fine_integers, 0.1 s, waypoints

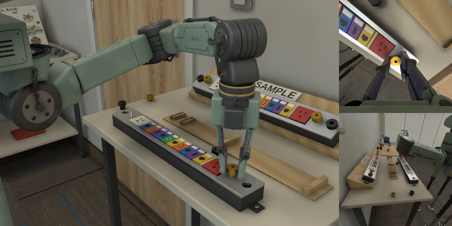R 501 -337 66, 0 0 -100, 62 -78 0, 22. Base. Camera 51 -738 438, 55 73 -40, 80 -61 -2
50052,-33668,6590,29640,10390,7,2198,0,0,0

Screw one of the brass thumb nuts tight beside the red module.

50128,-33746,6603,31328,2228,4,1223,-13,-16,1
